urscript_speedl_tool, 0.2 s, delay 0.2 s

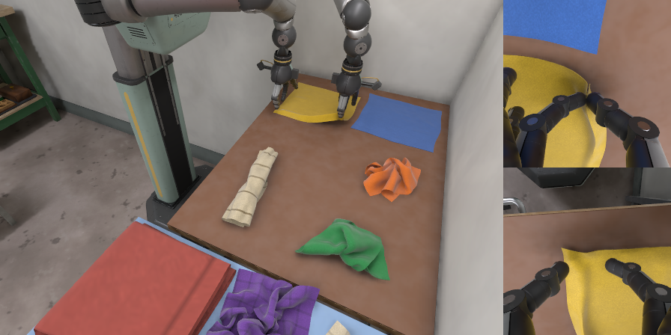R 95 593 955, 0 100 -1, 45 1 89, 38, tips 0 -29 145, 23 103 129, 0 27 147, -23 103 129. L 298 581 859, 1 100 0, -44 0 -90, 0, tips 0 8 145, 23 -78 145, 0 -8 146, -23 -77 145. Base. Camera 1429, -1 70 71, 100 2 0

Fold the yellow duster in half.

speedl(in_tool([-0.005, 0.004, 0.025, 0.00, 0.00, 0.00]), a=5) # right
rq_move(180) # right
set_thumb([0.000, 0.000, 0.000]) # right
set_index([0.000, 0.000, 0.000]) # right
set_middle([0.000, 0.000, 0.000]) # right
set_ring([0.000, 0.000, 0.000]) # right
speedl(in_tool([0.000, 0.000, 0.000, 0.00, 0.00, 0.00]), a=5) # left
rq_move(255) # left
set_thumb([0.000, 0.000, 0.000]) # left
set_index([0.000, 0.000, 0.000]) # left
set_middle([0.000, 0.000, 0.000]) # left
set_ring([0.000, 0.000, 0.000]) # left
set_base([0.000, 0.000, 0.00])
